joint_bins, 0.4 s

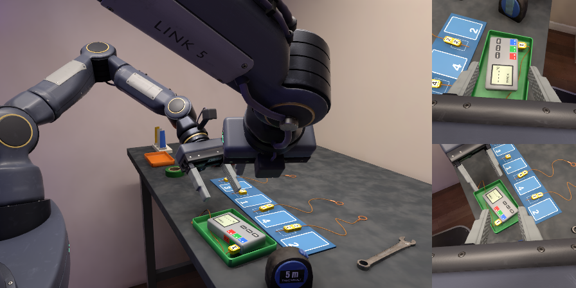R joints 19 18 15 104 32 51 81, 484 -136 1022, 24 73 -64, 95 -31 1, 40. L joints 37 51 55 107 -26 26 125, 490 30 912, 19 -74 -65, -97 -25 0, 72. Torso joints 481. Camera 267 -542 1182, 33 91 -26, 94 -35 0

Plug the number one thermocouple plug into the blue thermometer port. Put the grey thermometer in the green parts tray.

128 128 128 128 128 128 128 92 152 109 155 128 143 154 122 166 127
